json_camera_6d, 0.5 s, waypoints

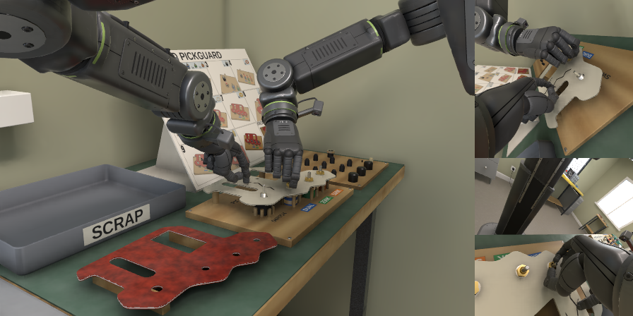R 90 51 735, -1 98 20, 4 20 -98, 4, tips 15 27 90, 15 52 90, 6 36 58, -8 33 52, -18 33 47. L -25 51 719, -8 92 39, -58 28 -77, 0, tips 28 -66 80, 24 -94 101, 5 -33 54, -8 -32 50, -19 -32 46. Base. Camera 273, 1 -96 -26
{"right": {"position": [0.090, 0.051, 0.735], "rotation": [0.999, -0.001, 0.042, 0.041, 0.198, -0.979], "gripper": 0.004, "thumb": [0.015, 0.027, 0.090], "index": [0.015, 0.052, 0.090], "middle": [0.006, 0.036, 0.058], "ring": [-0.008, 0.033, 0.052], "little": [-0.018, 0.033, 0.047]}, "left": {"position": [-0.025, 0.051, 0.719], "rotation": [0.813, 0.285, -0.507, -0.577, 0.280, -0.768], "gripper": 0.000, "thumb": [0.028, -0.066, 0.080], "index": [0.024, -0.094, 0.101], "middle": [0.005, -0.033, 0.054], "ring": [-0.008, -0.032, 0.050], "little": [-0.019, -0.032, 0.046]}, "base": [0.000, 0.000, 0.000]}

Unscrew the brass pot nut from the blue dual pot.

{"right": {"position": [0.091, 0.051, 0.739], "rotation": [0.528, 0.233, -0.817, -0.847, 0.070, -0.527], "gripper": 0.006, "thumb": [0.015, 0.026, 0.090], "index": [0.014, 0.054, 0.091], "middle": [0.006, 0.037, 0.061], "ring": [-0.008, 0.033, 0.055], "little": [-0.018, 0.033, 0.049]}, "left": {"position": [-0.028, 0.067, 0.720], "rotation": [0.806, 0.293, -0.514, -0.579, 0.212, -0.787], "gripper": 0.000, "thumb": [0.027, -0.066, 0.080], "index": [0.023, -0.062, 0.106], "middle": [0.005, -0.033, 0.054], "ring": [-0.008, -0.032, 0.049], "little": [-0.018, -0.032, 0.046]}, "base": [0.000, 0.000, 0.000]}
